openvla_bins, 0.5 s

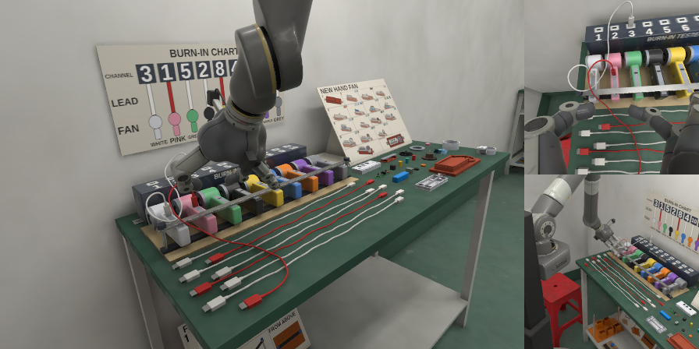R -95 19 584, -37 60 71, 83 -12 54, 50, tips 0 -38 160, 30 125 157, 0 36 162, -30 125 157. Base. Camera 341, -7 -94 -33

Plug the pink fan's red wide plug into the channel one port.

155 134 87 75 162 148 85 128 128 128 128 128 128 128 128 128 128 128 128 128 128 128
